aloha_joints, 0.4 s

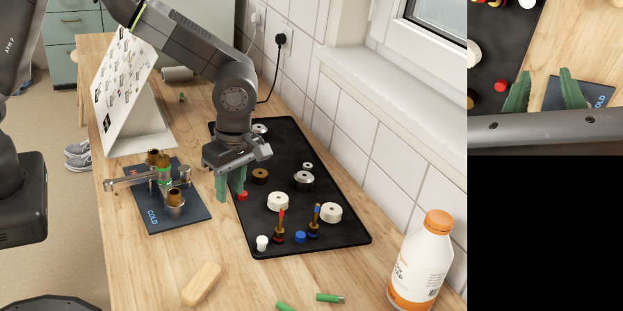R joints 22 43 78 0 60 46, 539 -261 108, -1 1 -100, -93 -38 0, 34. Torso joints 542. Base. Camera 299 -918 670, 29 78 -56, 95 -32 4
[0.380, 0.754, 1.354, 0.006, 1.041, 0.799, 0.31, 0.542, 0.000, 0.000, 0.000]

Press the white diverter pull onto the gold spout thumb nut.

[0.446, 0.905, 1.142, -0.001, 1.099, 0.275, 0.31, 0.542, 0.000, 0.000, 0.000]
